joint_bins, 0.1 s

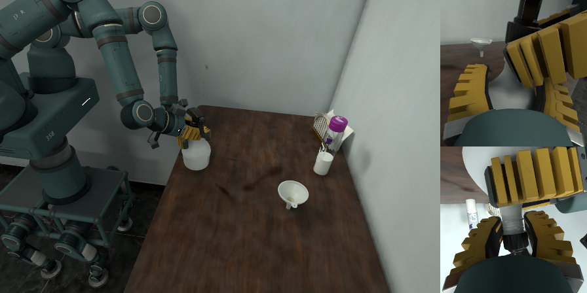R joints -44 69 -56 115 137 63 -140, 618 -36 142, 66 54 -53, -63 77 0, 30. L joints 15 73 15 102 122 63 -17, 622 -35 101, 66 -75 5, -75 -67 0, 58. Torso joints 116. Camera 774 -708 642, -8 77 -64, 99 14 4

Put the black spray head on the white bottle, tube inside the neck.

128 128 128 128 128 128 128 0 128 128 128 128 128 128 128 140 128
